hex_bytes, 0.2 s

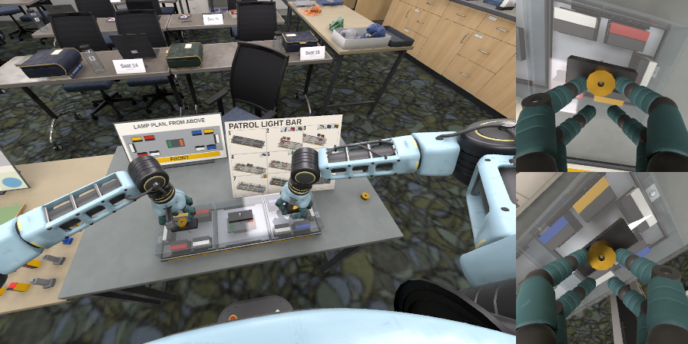R 111 566 281, 0 100 0, 88 0 -47, 26, tips 18 -21 132, 19 21 132, -19 14 131, -19 -15 131. L -244 566 256, 0 100 0, -93 0 -37, 25, tips 19 19 132, 19 -22 132, -19 -15 131, -19 14 131. Base. Camera 1531, 0 79 61, 100 0 0

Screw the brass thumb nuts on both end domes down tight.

81D7A47FE7FC7FED33EC47FF84E7D080077F7BA8007867BF8008747BA81379A7FB7EB7FFD3DEA97F47A57D88008837BA8008767C58007877BF800800800
